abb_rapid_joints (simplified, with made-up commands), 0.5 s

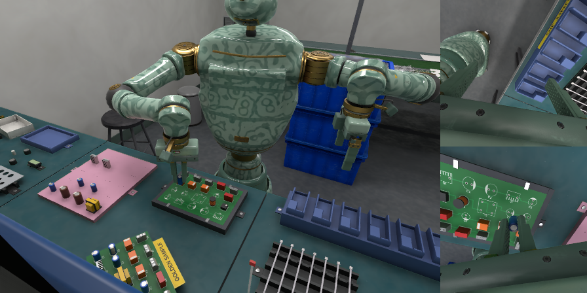R joints 84 30 -72 97 122 -127 93, 506 -133 79, 0 -1 -100, 27 -96 1, 15. L joints 97 69 -72 122 145 -130 12, 405 311 171, -1 0 -100, 100 1 -1, 110. Torso joints 285. Base. Camera 1070 102 574, -82 -17 -54, -21 98 2
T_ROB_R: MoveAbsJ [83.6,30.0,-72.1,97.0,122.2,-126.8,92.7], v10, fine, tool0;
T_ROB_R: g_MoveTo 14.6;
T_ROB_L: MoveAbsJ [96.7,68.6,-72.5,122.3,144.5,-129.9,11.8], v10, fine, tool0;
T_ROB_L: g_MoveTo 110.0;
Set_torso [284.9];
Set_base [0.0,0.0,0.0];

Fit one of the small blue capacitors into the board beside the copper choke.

T_ROB_R: MoveAbsJ [85.8,17.3,-79.9,93.1,117.7,-119.1,125.1], v200, fine, tool0;
T_ROB_R: g_MoveTo 9.6;
T_ROB_L: MoveAbsJ [96.9,68.5,-72.5,122.4,144.7,-130.0,11.9], v10, fine, tool0;
Set_base [-0.1,-0.1,0.0];
